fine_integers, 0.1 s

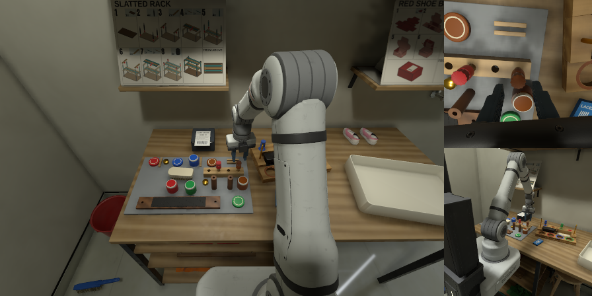R 575 75 125, 0 0 -100, 17 -99 0, 38. Base. Head 0 44. Camera 6 150 733, 72 0 -69, 0 -100 0
57456,7533,12461,31274,2607,-9,3835,0,0,0,-3,7675

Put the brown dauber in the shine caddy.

57469,7535,11538,31277,2605,-7,3835,3,0,0,-11,7675
